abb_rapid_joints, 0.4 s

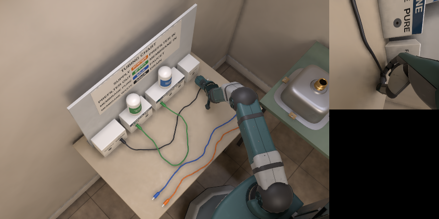R joints 25 77 79 -29 -50, 676 -306 782, 18 -60 -78, 97 22 5, 4, tips 18 31 107, 19 56 109, 6 44 71. Torso joints 733. Camera 147 403 2287, 32 -26 -91, -62 -79 1
MoveAbsJ [25.0,77.0,78.6,-29.3,-50.3], vmax, fine, tool0;
g_MoveTo 3.7;
Set_thumb [17.6,31.2,106.8];
Set_index [19.1,56.2,108.9];
Set_middle [6.4,43.5,71.2];
Set_torso [732.7];

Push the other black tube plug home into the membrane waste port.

MoveAbsJ [24.6,74.2,80.7,-27.2,-54.4], vmax, fine, tool0;
g_MoveTo 0.0;
Set_thumb [18.0,38.4,102.6];
Set_index [20.8,42.8,100.7];
Set_middle [6.4,43.6,66.3];
